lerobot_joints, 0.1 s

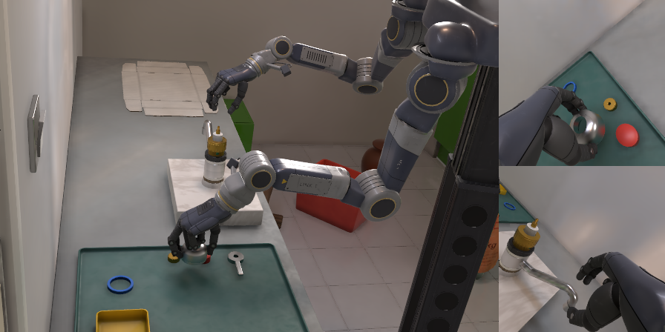R joints 70 46 -78 94 71 -49 -30, 548 -208 201, 27 21 -94, 74 57 34, 46, tips 15 17 124, 24 77 125, 7 77 125, -10 40 66, -21 39 60. L joints -21 16 42 89 -8 -64 -4, 524 302 68, 0 0 -100, -95 -30 0, 50, tips 15 -14 125, 24 -80 125, 6 -79 125, -10 -43 56, -22 -42 51. Torso joints 694. Base. Camera 375 1434 884, 4 -89 -46, -99 -11 11
{"right_j1.pos": 69.6, "right_j2.pos": 46.4, "right_j3.pos": -78.0, "right_j4.pos": 94.0, "right_j5.pos": 71.4, "right_j6.pos": -49.3, "right_j7.pos": -29.9, "right_grip.pos": 47, "right_thumb_x.pos": 15.1, "right_thumb_y.pos": 16.6, "right_thumb_z.pos": 124.0, "right_index_x.pos": 23.6, "right_index_y.pos": 77.0, "right_index_z.pos": 125.2, "right_middle_x.pos": 6.5, "right_middle_y.pos": 77.3, "right_middle_z.pos": 125.3, "right_ring_x.pos": -9.8, "right_ring_y.pos": 40.4, "right_ring_z.pos": 66.1, "right_little_x.pos": -21.1, "right_little_y.pos": 39.0, "right_little_z.pos": 59.7, "left_j1.pos": -21.1, "left_j2.pos": 16.1, "left_j3.pos": 41.7, "left_j4.pos": 88.7, "left_j5.pos": -8.2, "left_j6.pos": -63.9, "left_j7.pos": -4.0, "left_grip.pos": 52, "left_thumb_x.pos": 15.0, "left_thumb_y.pos": -14.2, "left_thumb_z.pos": 124.5, "left_index_x.pos": 24.0, "left_index_y.pos": -79.7, "left_index_z.pos": 125.4, "left_middle_x.pos": 6.3, "left_middle_y.pos": -79.1, "left_middle_z.pos": 125.3, "left_ring_x.pos": -9.9, "left_ring_y.pos": -43.0, "left_ring_z.pos": 56.1, "left_little_x.pos": -21.7, "left_little_y.pos": -41.7, "left_little_z.pos": 51.2, "t1.pos": 693.8, "forward.pos": 0.0, "left.pos": 0.0, "turn_left.pos": 0.0}

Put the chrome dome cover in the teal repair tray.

{"right_j1.pos": 69.6, "right_j2.pos": 46.4, "right_j3.pos": -78.0, "right_j4.pos": 94.0, "right_j5.pos": 71.4, "right_j6.pos": -49.3, "right_j7.pos": -29.9, "right_grip.pos": 48, "right_thumb_x.pos": 15.1, "right_thumb_y.pos": 15.7, "right_thumb_z.pos": 124.4, "right_index_x.pos": 23.3, "right_index_y.pos": 77.1, "right_index_z.pos": 125.3, "right_middle_x.pos": 6.5, "right_middle_y.pos": 77.1, "right_middle_z.pos": 125.3, "right_ring_x.pos": -9.9, "right_ring_y.pos": 40.5, "right_ring_z.pos": 66.6, "right_little_x.pos": -20.8, "right_little_y.pos": 38.7, "right_little_z.pos": 60.2, "left_j1.pos": -20.8, "left_j2.pos": 14.5, "left_j3.pos": 41.7, "left_j4.pos": 84.4, "left_j5.pos": -7.3, "left_j6.pos": -58.3, "left_j7.pos": -3.7, "left_grip.pos": 37, "left_thumb_x.pos": 16.7, "left_thumb_y.pos": -35.0, "left_thumb_z.pos": 121.4, "left_index_x.pos": 22.9, "left_index_y.pos": -68.9, "left_index_z.pos": 124.3, "left_middle_x.pos": 6.2, "left_middle_y.pos": -70.3, "left_middle_z.pos": 123.0, "left_ring_x.pos": -10.1, "left_ring_y.pos": -42.3, "left_ring_z.pos": 56.7, "left_little_x.pos": -21.3, "left_little_y.pos": -41.7, "left_little_z.pos": 51.2, "t1.pos": 693.8, "forward.pos": 0.0, "left.pos": -0.1, "turn_left.pos": 0.0}
